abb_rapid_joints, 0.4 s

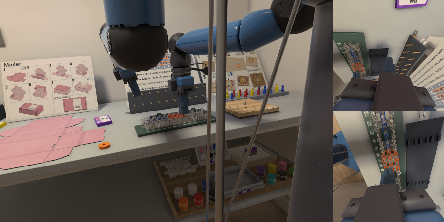R joints -46 23 66 0 -90 -62, 422 140 57, 0 -1 -100, 95 31 0, 1. L joints 23 -2 107 17 -88 83, 482 314 124, 39 -16 -91, 90 27 34, 0. Torso joints 755. Base. Camera -223 172 250, 96 4 -28, 2 -100 -8
T_ROB_R: MoveAbsJ [-46.3,23.4,65.9,-0.3,-89.7,-61.9], vmax, fine, tool0;
T_ROB_R: g_MoveTo 1.3;
T_ROB_L: MoveAbsJ [23.1,-1.6,107.3,17.4,-87.7,82.9], vmax, fine, tool0;
T_ROB_L: g_MoveTo 0.0;
Set_torso [755.1];
Set_base [0.0,0.0,0.0];

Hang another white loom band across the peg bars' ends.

T_ROB_R: MoveAbsJ [-46.1,23.2,66.1,0.2,-89.3,-62.2], vmax, fine, tool0;
T_ROB_R: g_MoveTo 7.3;
Set_base [0.0,-0.1,0.0];
